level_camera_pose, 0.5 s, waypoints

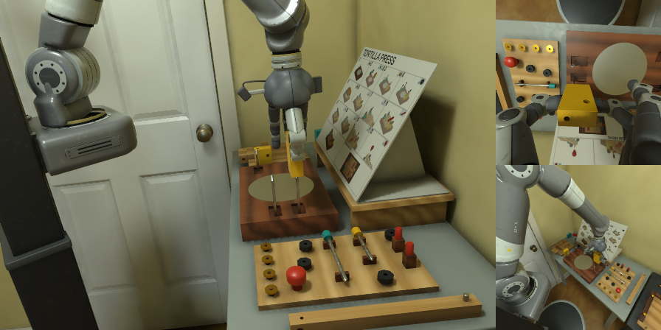R 67 280 763, 1 100 -2, -2 2 100, 43, tips 0 -36 159, 30 95 176, 0 31 159, -30 95 176. Base. Camera 461, -4 36 93, 99 11 0
R517570441501600498498502600043t500500500i500500500m500500500r500500500 B500500500

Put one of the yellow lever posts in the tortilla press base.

R517586441501600499498501600028t500517492m500473488
